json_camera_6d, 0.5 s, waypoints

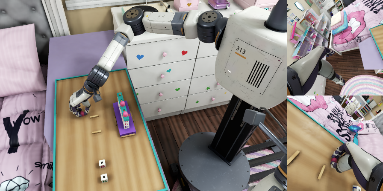R -285 83 994, -1 69 72, -97 18 -18, 12, tips 15 33 124, 22 59 125, 4 61 125, -13 55 121, -28 57 110. L 174 241 399, -1 70 72, 77 -45 45, 96, tips 15 12 123, 21 -106 124, 4 -106 125, -13 -107 122, -28 -104 102. Base. Camera 1546, 1 -70 -72
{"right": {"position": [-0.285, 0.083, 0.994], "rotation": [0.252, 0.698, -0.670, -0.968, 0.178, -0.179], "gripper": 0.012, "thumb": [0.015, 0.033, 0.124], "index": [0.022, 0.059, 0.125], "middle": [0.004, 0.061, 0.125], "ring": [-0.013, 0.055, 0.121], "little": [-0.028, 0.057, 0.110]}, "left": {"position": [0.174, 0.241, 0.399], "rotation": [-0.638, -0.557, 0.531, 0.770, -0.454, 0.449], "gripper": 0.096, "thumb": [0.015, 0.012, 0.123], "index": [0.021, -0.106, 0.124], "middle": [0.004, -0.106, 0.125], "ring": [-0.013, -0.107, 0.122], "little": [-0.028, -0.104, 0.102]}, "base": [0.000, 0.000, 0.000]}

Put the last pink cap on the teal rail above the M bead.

{"right": {"position": [-0.216, 0.046, 0.976], "rotation": [0.251, 0.700, -0.668, -0.968, 0.172, -0.183], "gripper": 0.000, "thumb": [0.016, 0.044, 0.120], "index": [0.021, 0.053, 0.123], "middle": [0.004, 0.057, 0.124], "ring": [-0.013, 0.055, 0.121], "little": [-0.028, 0.057, 0.110]}, "left": {"position": [0.174, 0.241, 0.399], "rotation": [-0.638, -0.557, 0.531, 0.770, -0.454, 0.449], "gripper": 0.096, "thumb": [0.015, 0.012, 0.123], "index": [0.021, -0.106, 0.124], "middle": [0.004, -0.106, 0.125], "ring": [-0.013, -0.107, 0.122], "little": [-0.028, -0.104, 0.102]}, "base": [0.000, 0.000, 0.000]}
